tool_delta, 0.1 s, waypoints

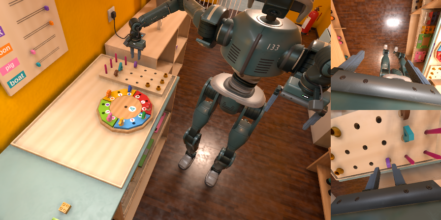R -108 789 1125, 1 100 1, -94 1 33, 32. L 429 473 426, 0 100 0, -83 0 55, 110. Base. Camera 911, 7 75 66, 100 -10 0

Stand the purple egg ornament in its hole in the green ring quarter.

R491506527500501499500 L500500500 B501500500
